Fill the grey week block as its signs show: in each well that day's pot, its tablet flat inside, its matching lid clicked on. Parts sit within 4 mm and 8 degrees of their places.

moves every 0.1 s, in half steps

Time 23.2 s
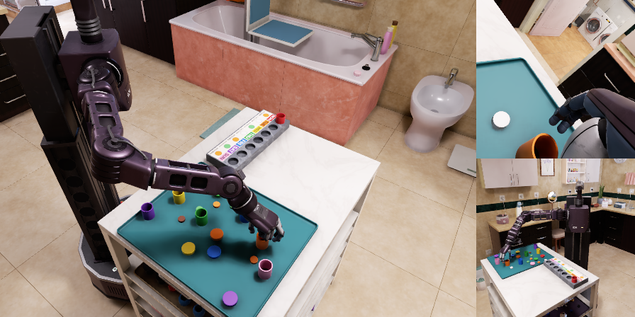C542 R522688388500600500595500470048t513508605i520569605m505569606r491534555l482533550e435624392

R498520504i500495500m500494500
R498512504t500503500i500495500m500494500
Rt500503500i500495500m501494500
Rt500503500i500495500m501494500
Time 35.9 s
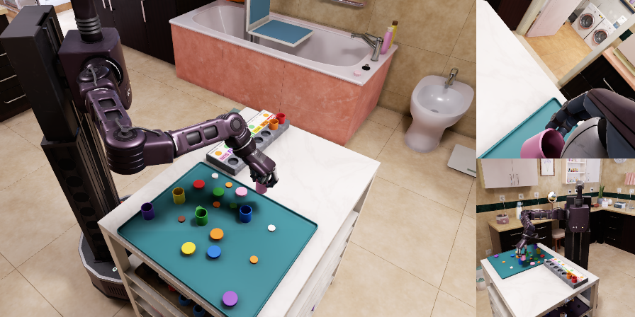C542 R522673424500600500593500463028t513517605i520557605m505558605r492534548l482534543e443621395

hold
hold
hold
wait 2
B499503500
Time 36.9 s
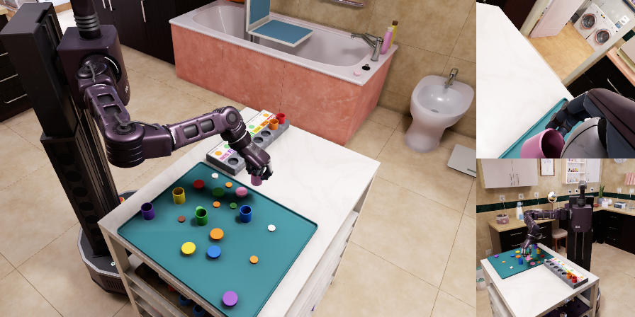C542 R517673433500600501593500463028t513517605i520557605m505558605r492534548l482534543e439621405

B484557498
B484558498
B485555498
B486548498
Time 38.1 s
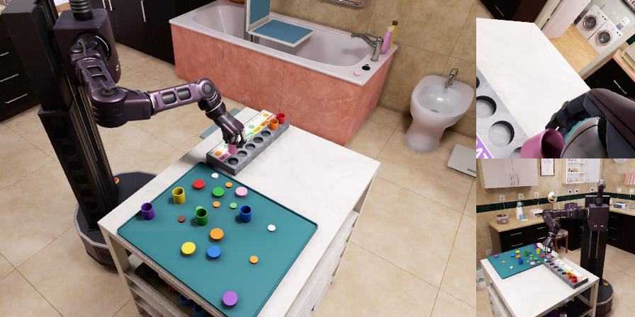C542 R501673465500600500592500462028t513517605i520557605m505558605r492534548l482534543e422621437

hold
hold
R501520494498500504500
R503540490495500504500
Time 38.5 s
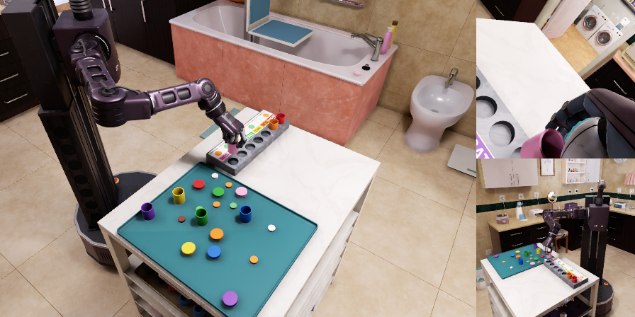C542 R501674465499600500592501462028t513517605i520557605m505558605r492534548l482534543e422621438

R502552492
R501546498
R499534502500500500500
R498526504
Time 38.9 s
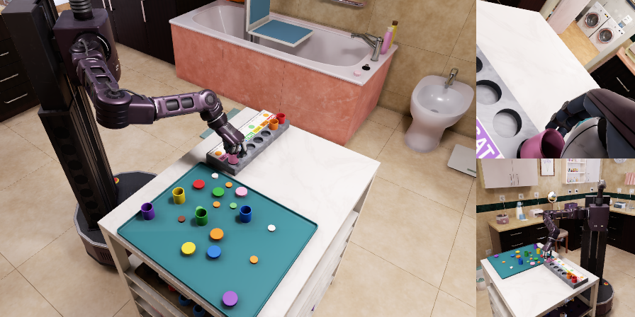C542 R501683464498600499592502462028t513517605i520557605m505558605r492534548l482534543e424623439

R497520501
R497518501
R499510502
R499504502
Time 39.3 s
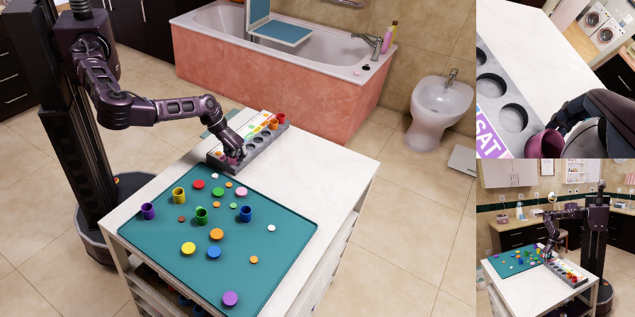C542 R501687464498600499592502462028t513517605i520557605m505558605r492534548l482534543e424624439

hold
hold
Rt502516496r500501499l500501499
Rt502512497i499495499m500494498
Rt500504500i500498500m500498500r500501500l500500501
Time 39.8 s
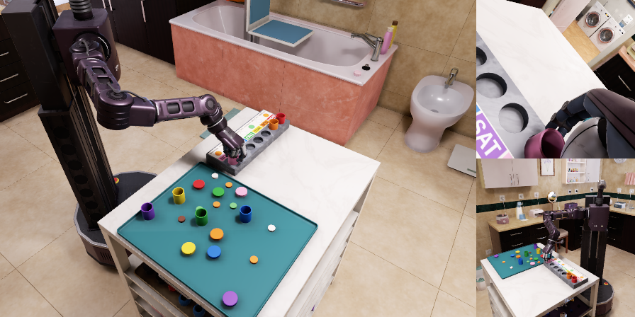C542 R501687464498600499592502462028t514517604i520558605m505558605r492535547l482535543e424624439

R499498502t499499500i500501500m500501500r500499501l500499501
Rt499497500i500503500m500503500
R499496502t500496500i500505500m500505500
R497482501t500487500i500515500m500516500r500500502l500500501
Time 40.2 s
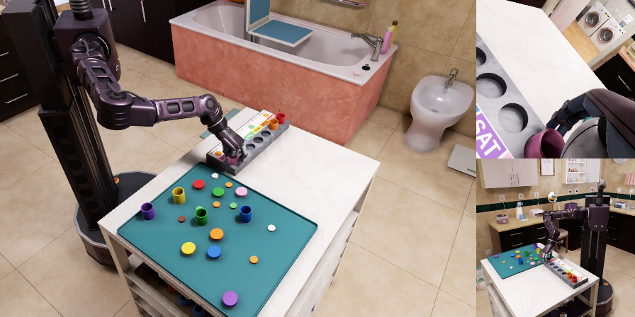C542 R501686464498600499592502462037t513512605i520562605m505562605r492534548l482534544e424624439

R493468496500502500500t500491500i500513500m500513500r500501504
R471472478500508500500i500508500r500500504l501499504
R444486455500516500500t499500500m500502500r500499503l500500503
R419496435501522498500r500499503l500500502
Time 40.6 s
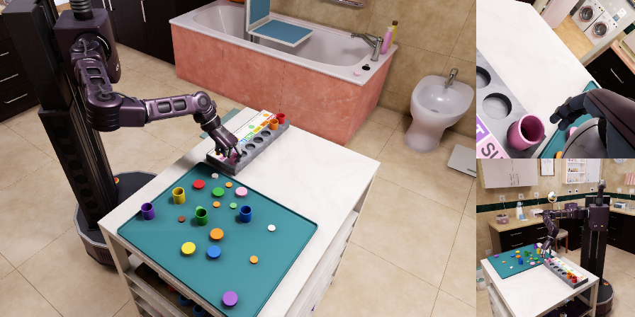C542 R494682458498600499589502455055t513505605i520573606m505573605r492533553l482533547e418623436

R406498425501526498500l500500501
R403498423500526500500l500500501
R405498422500526500500r500501501l500500501
R404500424500526500500l500500501e394508488
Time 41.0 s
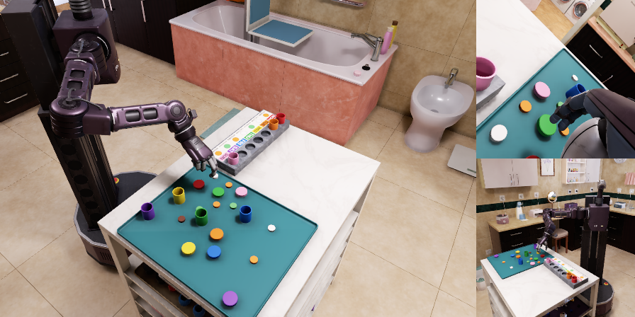C542 R476682442499600500580501440055t512505605i520573606m505573605r492534555l482533548e399624430

R404500421500528500500
R403500423500528500500l501500501
R405500422498526499500
R405500422498526499500e401502512
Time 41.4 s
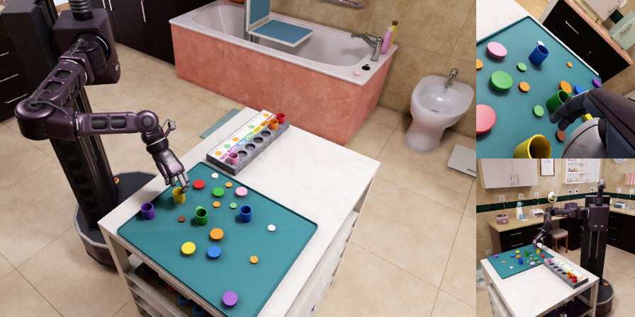C542 R457682426500600500568500427055t512505605i520573606m505573605r492534555l482533549e378625429

R405498422500526500500e408506518
R416498432500524500500e423504519
R430500444500520500500e439504518
R454508463500514500500e462500512
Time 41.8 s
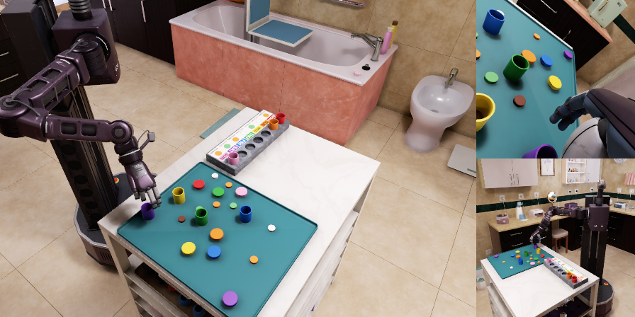C542 R441682413500600500556500417055t512505605i520573606m505573605r492534555l482533549e362626432

R474512480500508500500e483504507
R490510493e495498502
R498504499
hold
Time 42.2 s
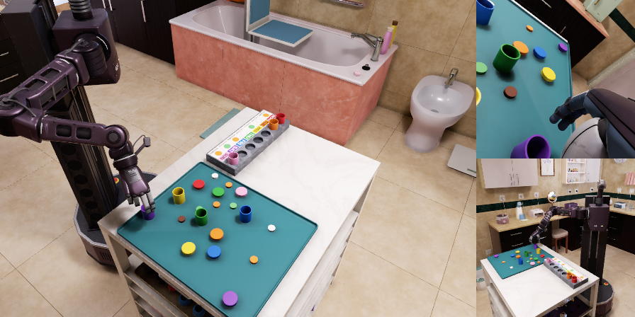C542 R439684411500600500554500416055t512505605i520573606m505573605r492534555l482533549e359626433

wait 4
R504500502
R504500500
hold
hold
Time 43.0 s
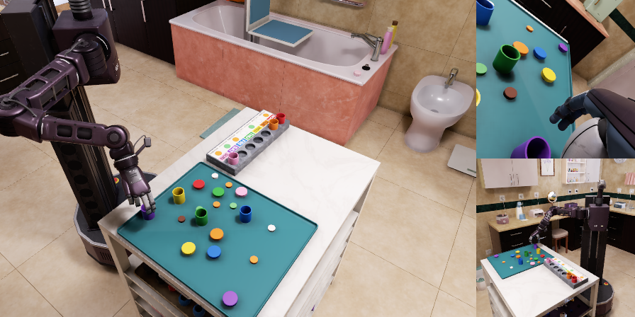C542 R440684411500600500554500416055t512505605i520573606m505573605r492534555l482533549e360625433

hold
R501514503t500503500i500496500m500495500
R501526503500502500500
R501532503t500503500i500496500m500495500
R501528503t500503500i500496500m500495500
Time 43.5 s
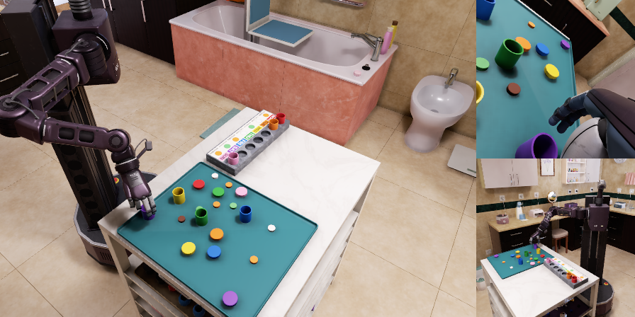C542 R440688411500600500554500416048t512508605i520569606m505569606r492534555l482533549e361626433

R501520503t500503500i500495500m500495500
R501512503t500503500i500495500m500495500
Rt500504500i500495500m500494500e497508501
Rt500504500i500494500m500494500
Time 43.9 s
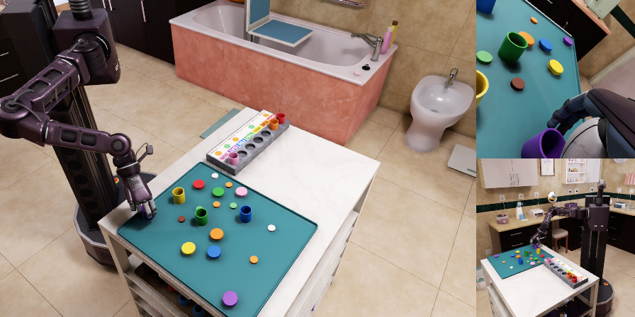C542 R440691411500600500554500416038t512512605i520563606m505562606r492534555l482533549e361627432

Rt500504500i500494500m500494500
Rt500505500i500494500m500494500
Rt500501500i500494500m500499500
R501496503i500493499
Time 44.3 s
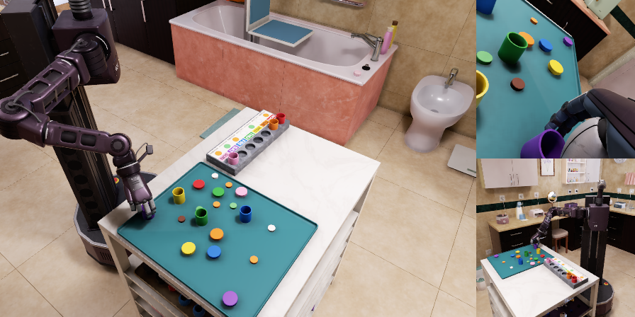C542 R440691411500600500554500416030t513514605i520557606m505557606r492534555l482533549e361627433

R501482503t500508499i499497499m500496499
R503464504499498502500t501515497i499496498m500493497r500500498l500500499
R511440510497490501500m500494498l500500498
R524426524498484499500i499495499r500500497e503488499
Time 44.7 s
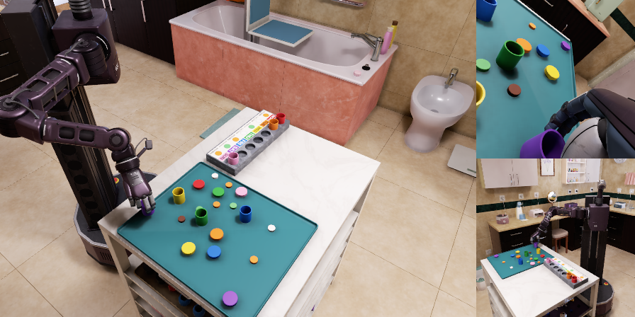C542 R440685412500600500556500417028t512515605i520556605m505557605r492534554l482533548e360625433

R549428545500478500500i499494499l500500498e520492492
R571442564500476500500t501513498m500493498r500500498l500500498e548498485
R587464576500474500500t501514497i499493498m500492497r500500498
R593484582500474500500r500500498l500501498
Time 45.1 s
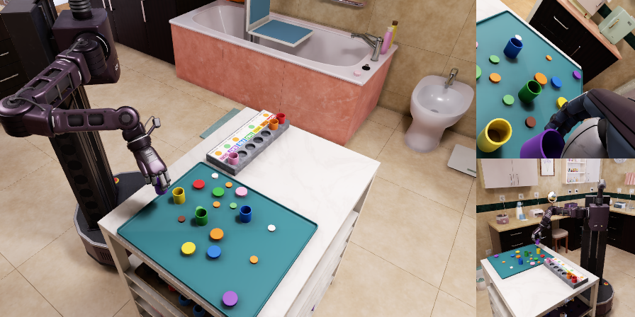C542 R452673422500600500568500427028t512516604i520556606m506557606r492534551l482533546e368624430

R594496584500472500500r500500498
R594500584500472500500t502516497i499493498m499492497r500500498l500501498
R594500584500474500500i499492498r500500498
R594500584500474500500r500501498l500501498
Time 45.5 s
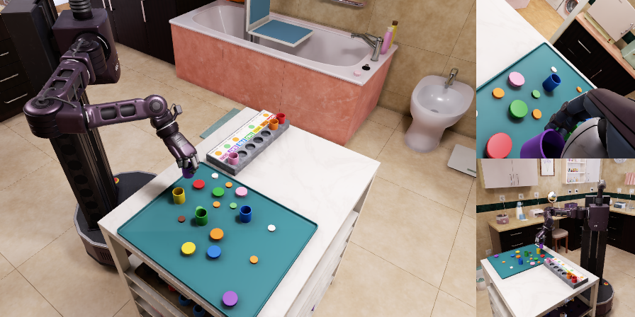C542 R470673438500600499580500440028t513515604i520556605m505557605r492534549l482535544e387623429

R594500584500474500500
R592498583500474500500
R592498583501474498500
R592498583501472498500r499501499
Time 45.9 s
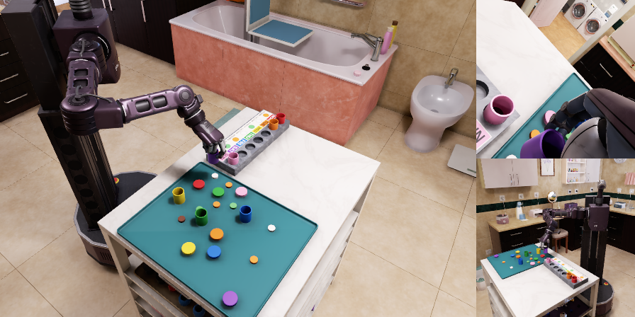C542 R488673455499600500589500455028t513515604i521556605m505556605r492535548l482535543e408623432

R590502583500474500500
R587506581500474500500e593498541
R572522569501476498500e576498537
R555538551501480498500
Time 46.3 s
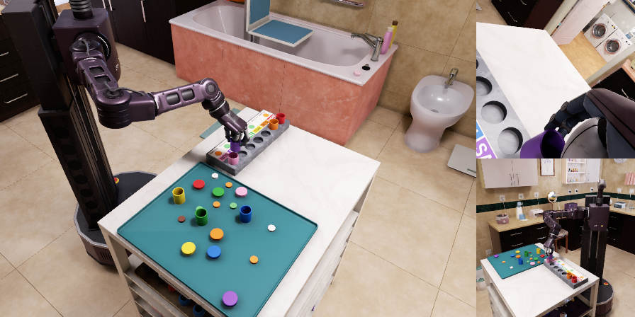C542 R505675470499600500596501472028t513515604i521556605m505556605r491535547l482535543e426623440

R530542529501486498500
R511536513
R500522504498496499500
R497508501
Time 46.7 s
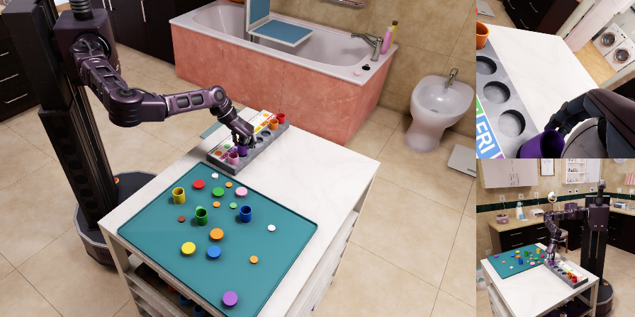C542 R509682474499600500598501478028t513515604i521556605m505556605r491535547l482535543e430625443

hold
R497498501501500498500
hold
hold
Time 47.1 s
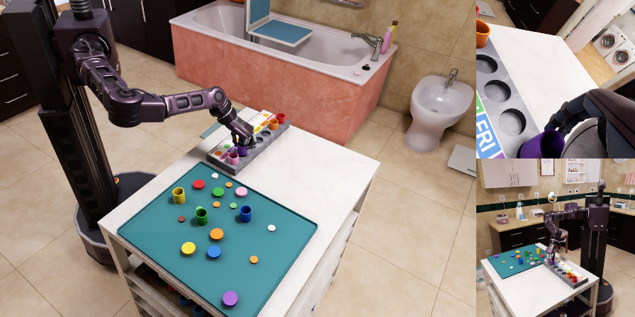C542 R509682474500600500598500478028t513515604i521556605m505556605r491535547l482535543e430625442

R499500502497500501500
R499504502496500500500
R499512502496500500500
R499518502
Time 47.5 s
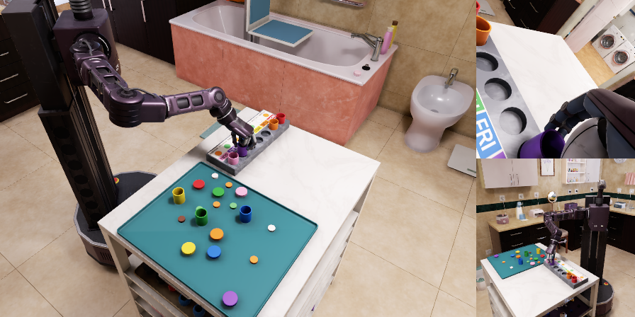C542 R509683474500600498598500479028t513515604i521556605m505556605r491535547l482535543e430625443

R499520502
R499518502
hold
R499504502
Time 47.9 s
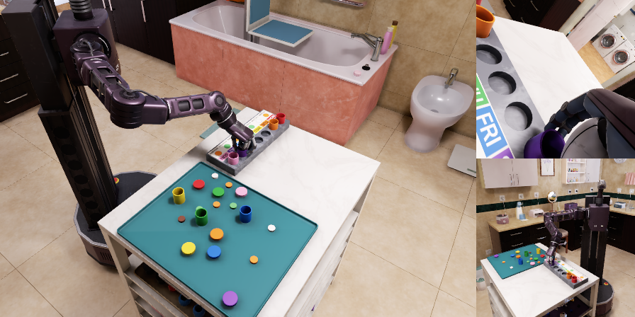C542 R509687474500600498598500478028t513515604i521556605m505556605r491535547l482535543e431626443

hold
hold
R499498502t500513498i499494498m500494498
Rt500504500i499498500m500498500
Rt500499500i500501500m500501500
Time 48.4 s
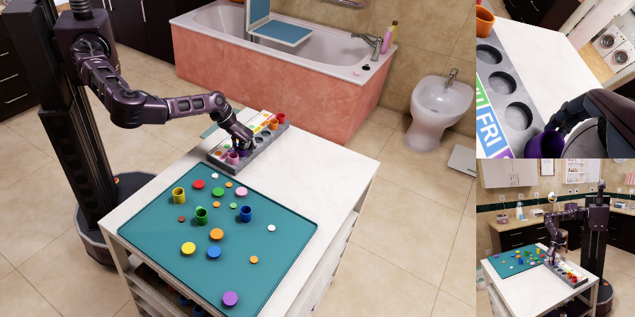C542 R509687474500600498598500478029t512515605i520556605m505556605r491535547l482535543e431626443

R497494501t500497500i500503500m500503500
R497480501t500496500i500505500m500505500
R496464498t500487500i500517500m500517500r500500503l500499503
R489456478500504500500t500492500i500515500m500514500r500499503
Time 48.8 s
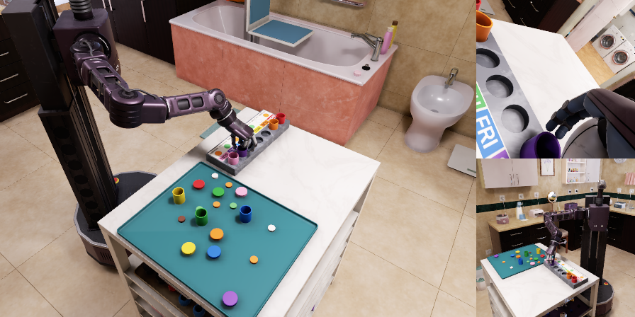C542 R509684473500600498598499478042t512509605i520564606m505564606r491535548l482535543e430625443

R476458451500508500500t500496500r500499506l501498505
R462470422500510500500i499503500r500500503l500499502
R452486405500510500500t500501500r500500503l500500501
R449496395500512500500l500500501
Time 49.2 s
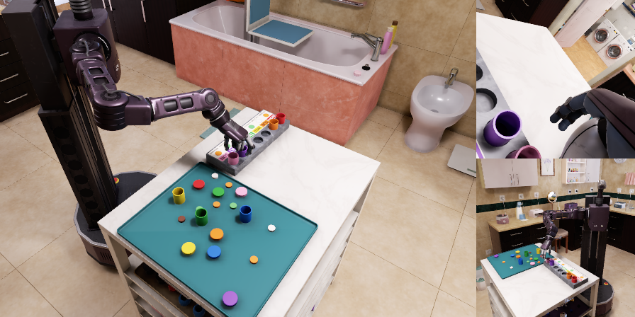C542 R503678460500600498596499473056t512505605i520574606m505573605r491535552l481534547e420624437

R448500392500512500500r500500502
R449500390502512501500
R448498392502512501500l500500501
R449498393501512498500r500500501
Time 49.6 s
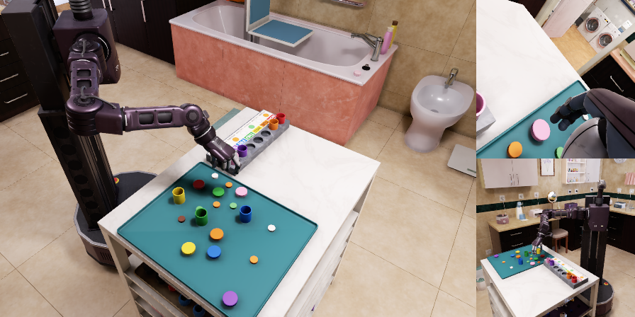C542 R493678439499600499594500465056t512505605i520574606m505573605r491535554l481533548e406623431

R449498393501512498500l501500501
R449498393500510500500r500499501
R450500396500510500500
R456510410500510500500l500500501
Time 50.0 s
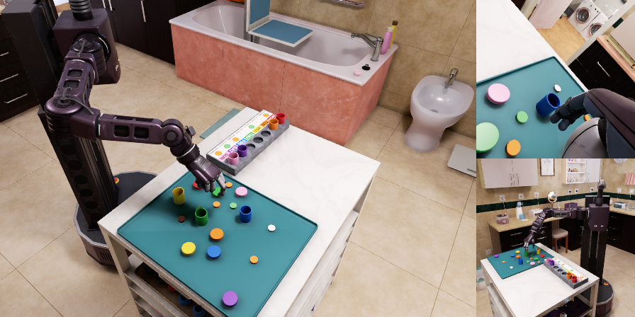C542 R484678417500600500591500458056t512505605i520574606m505573605r491534555l482533549e395623429

R465520428500510500500
R480528456
R491530482500504500500
R499520497
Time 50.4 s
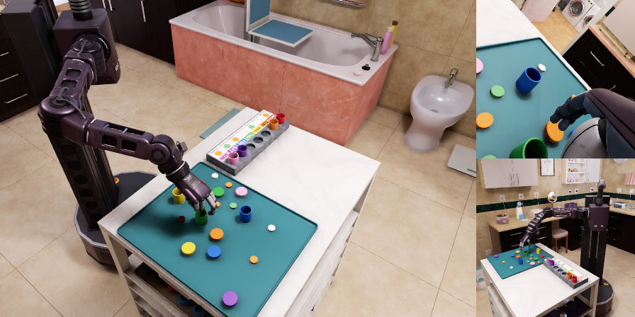C542 R479683407500600500589500454056t512505605i520574606m505573605r491534556l482533550e393623429

hold
hold
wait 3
R498498504
hold
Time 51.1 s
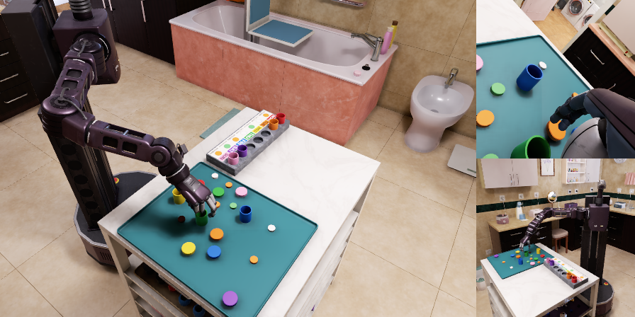C542 R479684407500600500589500454056t512505605i520574606m505573605r491534556l482533550e394623429

hold
hold
R501512503t500504500i500497500m500495500
R501526503
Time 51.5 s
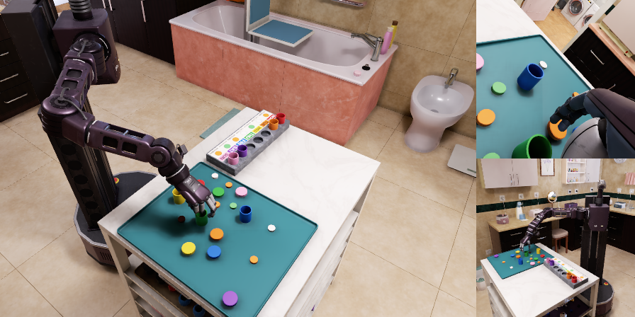C542 R479685407500600500589500454052t512507605i520572606m505571605r491534556l482533550e394623429

R501532503m500495500
R501528503t500503500i500497500m500495500
R501520503t500503500i500497500m500495500
R501512503t500504500i500497500m500495500
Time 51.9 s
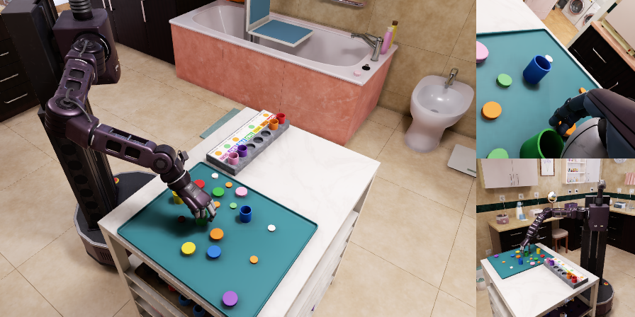C542 R479690407500600500589500454043t512510605i520569606m505565605r491534556l482533550e396623429

Rt500504500i500496500m500495500
Rt500504500i500495500m500495500
Rt500504500i500495500m500495500
Rt500504500i500494500m500495500
